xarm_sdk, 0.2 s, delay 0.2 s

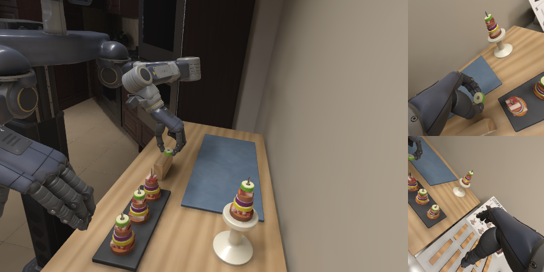R 443 -433 273, -1 1 -100, 88 48 0, 96, tips 15 -12 123, 21 106 124, 4 106 125, -13 107 122, -28 104 102. L 433 9 163, 0 0 -100, -98 -18 0, 23, tips 15 -27 124, 24 -65 125, 6 -64 125, -10 -42 56, -22 -41 51. Base. Camera 717 -625 542, -24 88 -42, 94 32 12
right.set_servo_cartesian([442.7, -433.4, 273.1, -179.9, -0.4, 118.6])
right.set_gripper_position(850)
right.move_thumb(15.0, -12.0, 123.1)
right.move_index(21.1, 105.6, 124.2)
right.move_middle(3.9, 106.3, 125.3)
right.move_ring(-12.5, 106.7, 121.6)
right.move_little(-28.1, 104.4, 102.2)
left.set_servo_cartesian([433.2, 8.7, 162.7, -179.8, 0.0, -79.8])
left.set_gripper_position(200)
left.move_thumb(14.9, -27.2, 124.5)
left.move_index(23.9, -65.3, 125.4)
left.move_middle(6.4, -64.3, 125.5)
left.move_ring(-9.9, -42.3, 56.0)
left.move_little(-21.6, -41.4, 51.3)
base.move(0.0, 0.0, 0.0)

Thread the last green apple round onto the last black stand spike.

right.set_servo_cartesian([442.6, -433.5, 272.8, -179.9, -0.4, 118.6])
left.set_servo_cartesian([412.7, -55.4, 152.2, -179.9, -0.1, -79.9])
left.set_gripper_position(67)
left.move_thumb(16.3, -36.4, 122.1)
left.move_index(22.9, -59.0, 123.7)
left.move_middle(6.3, -60.9, 124.4)
left.move_ring(-10.4, -41.9, 56.3)
left.move_little(-21.1, -41.0, 51.7)
base.move(-0.1, -0.1, 0.0)
